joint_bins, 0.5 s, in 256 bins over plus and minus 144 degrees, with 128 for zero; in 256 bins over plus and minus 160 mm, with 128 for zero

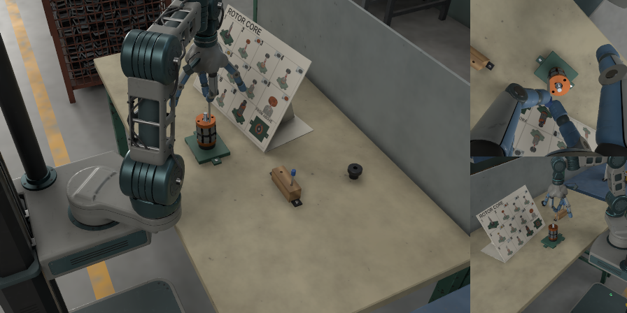R joints 47 -94 6 95 1 79 -39, 413 137 218, 0 -1 -100, 8 100 -1, 4, tips 0 -10 156, 98 0 156, 0 13 156, -98 0 156. Torso joints 593. Base. Camera -5 -918 1024, 32 67 -67, 90 -43 0

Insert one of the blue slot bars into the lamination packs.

125 125 128 129 129 127 129 0 128 128 128 128 128 128 128 128 128 128 128 128 128 128 128 128
